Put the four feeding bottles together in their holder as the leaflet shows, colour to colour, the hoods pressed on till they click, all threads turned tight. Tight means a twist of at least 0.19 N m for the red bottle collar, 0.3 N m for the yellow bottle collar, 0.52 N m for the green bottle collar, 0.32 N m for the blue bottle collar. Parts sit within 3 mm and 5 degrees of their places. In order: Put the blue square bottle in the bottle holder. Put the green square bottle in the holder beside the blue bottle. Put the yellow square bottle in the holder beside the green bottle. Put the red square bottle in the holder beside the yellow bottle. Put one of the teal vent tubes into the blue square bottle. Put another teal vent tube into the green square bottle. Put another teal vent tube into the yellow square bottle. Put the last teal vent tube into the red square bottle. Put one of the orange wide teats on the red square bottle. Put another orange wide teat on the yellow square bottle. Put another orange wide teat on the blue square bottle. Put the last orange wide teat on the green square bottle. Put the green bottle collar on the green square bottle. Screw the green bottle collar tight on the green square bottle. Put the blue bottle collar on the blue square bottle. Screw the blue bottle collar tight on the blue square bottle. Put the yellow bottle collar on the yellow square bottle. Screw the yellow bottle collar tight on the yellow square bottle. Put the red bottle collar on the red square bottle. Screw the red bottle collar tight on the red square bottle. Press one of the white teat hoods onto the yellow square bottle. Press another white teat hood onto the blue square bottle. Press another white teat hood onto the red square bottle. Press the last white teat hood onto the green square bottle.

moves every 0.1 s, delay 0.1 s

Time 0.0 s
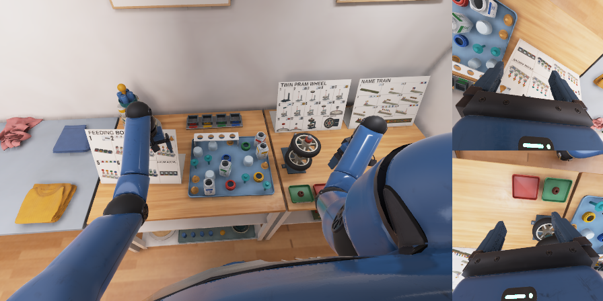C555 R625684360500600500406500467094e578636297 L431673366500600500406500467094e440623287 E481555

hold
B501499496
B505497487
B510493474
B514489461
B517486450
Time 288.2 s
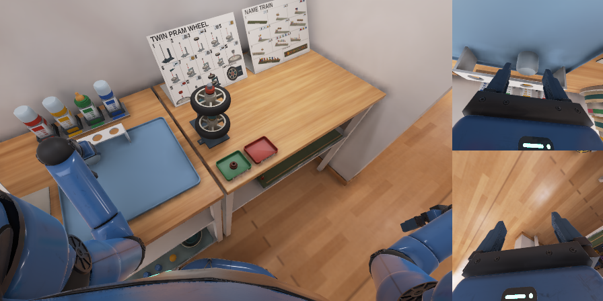C555 R671684291500600500401500512094e601636255 L376650348469582549416500445066e435647267 E507555

L491519512
L494515509499500500477
L496510506
L498505503
L499502501
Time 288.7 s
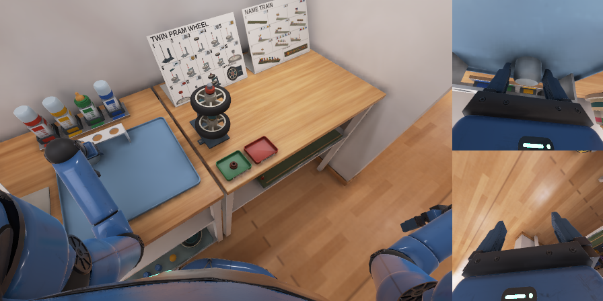C555 R671684291500600500401500512094e601636255 L373659354469582548416500446066e434647268 E507555

L500501500
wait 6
L500501500
hold
hold
L505497493
L509493486
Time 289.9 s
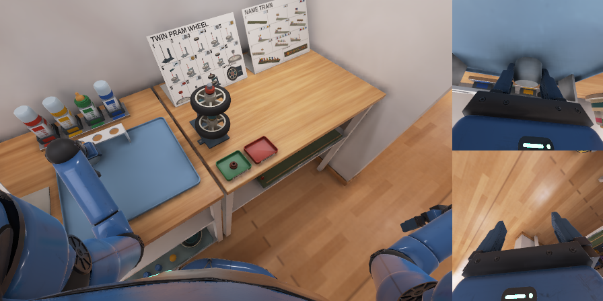C555 R671684291500600500401500512094e601636256 L373659354469582548416500446052e434647268 E507555

L509493485
L507495488
L504492493
L501487498
L501483499
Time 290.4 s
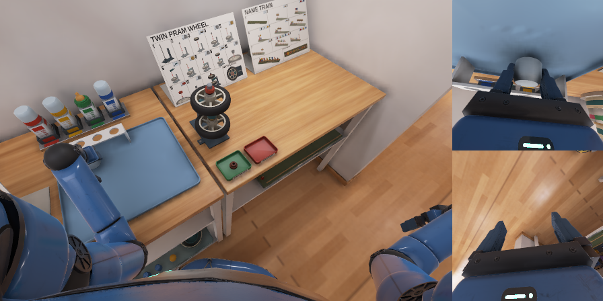C555 R671684291500600500401500512094e601636256 L377656347469582548416500446052e436648264 E507555

L502479498
L502474500
L501470505
L497465514
L493463523
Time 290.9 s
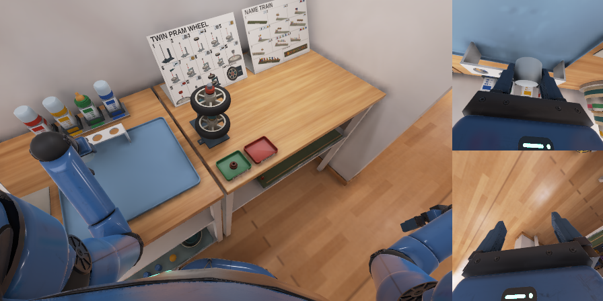C555 R671684291500600500401500512094e601636256 L378645347469582548416500446052e432646270 E507555

L490465532
L488468538
L486471542
L485475544501500500500
L484480546
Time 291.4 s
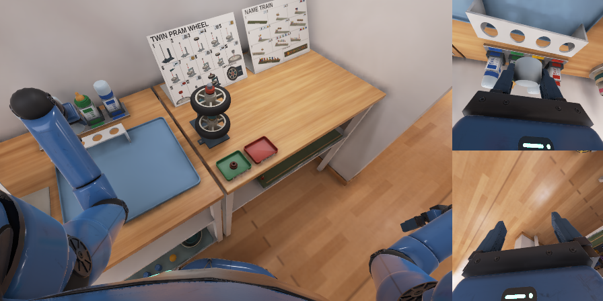C555 R671684291500600500401500512094e601636255 L372625366469582547416500446052e420634292 E507555

L483483547
L483488548
L483492548
L484498543
L486503535
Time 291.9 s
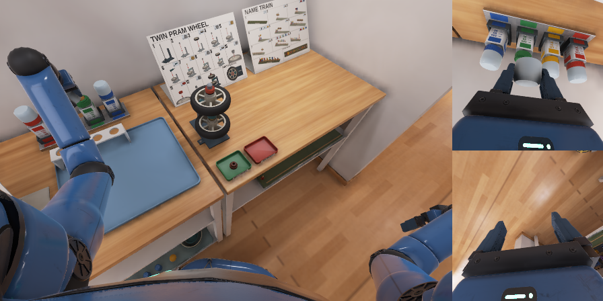C555 R671684291500600500401500512094e601636255 L364617389470583548416500446052e413616309 E507555

L489506525
L492506516
L495506509
L497505505
L498503502
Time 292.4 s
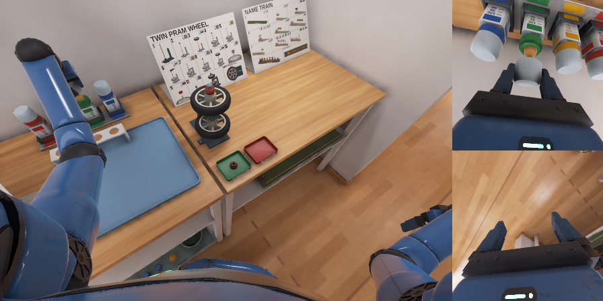C555 R671684291500600500401500512094e601636255 L358619405469582548416500446052e411607315 E507555

hold
hold
hold
hold
L500509500
L499517500
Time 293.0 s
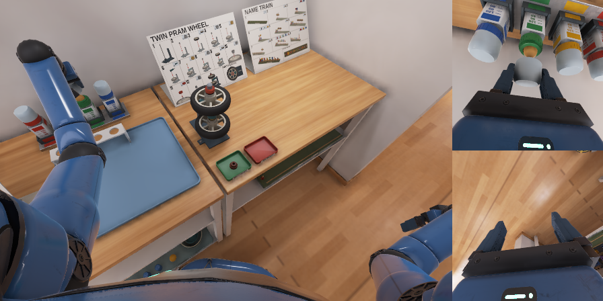C555 R671684291500600500401500512094e601636255 L357620406469582548416500446052e411607315 E507555

L499520500
L500518500
L500514500
L500510500
L500509499
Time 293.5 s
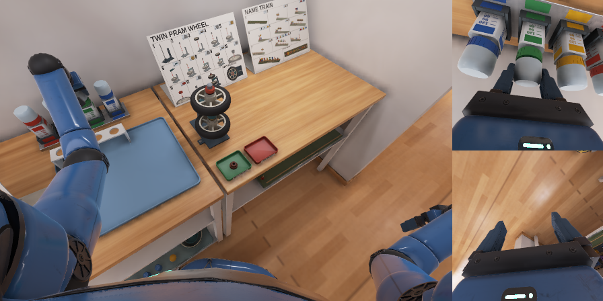C555 R671684291500600500401500512094e601636255 L357629406469582548416500446052e412610313 E507555

L500510500
L500513500
L499516500
L499517500
L499516500
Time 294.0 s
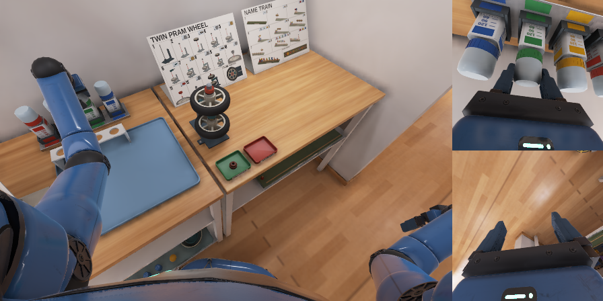C555 R671684291500600500401500512094e600636256 L356630407468581550416500446053e412612313 E507555

L499511500
L499505500
L499501500
L500498500
L500496499
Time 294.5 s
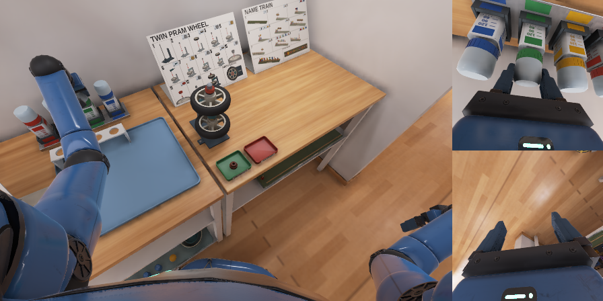C555 R671684291500600500401500512094e601636255 L357630406469582549416500446052e412611312 E507555

L500496499
hold
L500498499
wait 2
L500501499
L500502499499500500514
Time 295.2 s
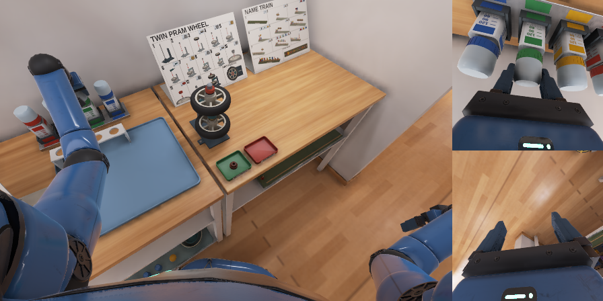C555 R671684291500600500401500512094e601636255 L357629406469582549416501446052e412611312 E507555

L500503499
L500503499
hold
hold
hold
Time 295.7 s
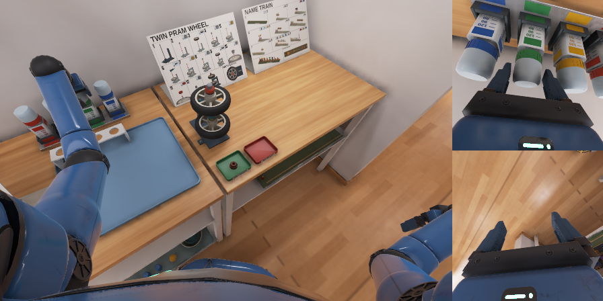C555 R671684291500600500401500512094e601636255 L357631406469582548416500446066e412611312 E507555

hold
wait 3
L504495494
L508490488
L509490487
L507492489500500500528
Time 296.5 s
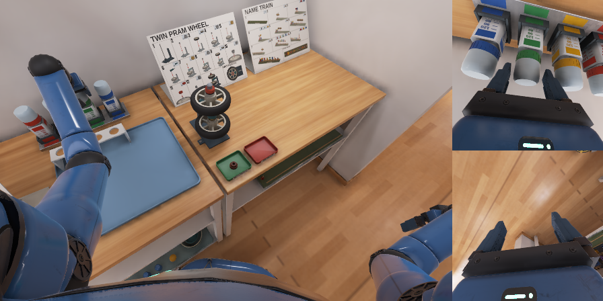C555 R671684291500600500401500512094e601636255 L358629404469582548416500446066e413613311 E507555

L507492489
L508492489
L508491488
L508490487
L507491488
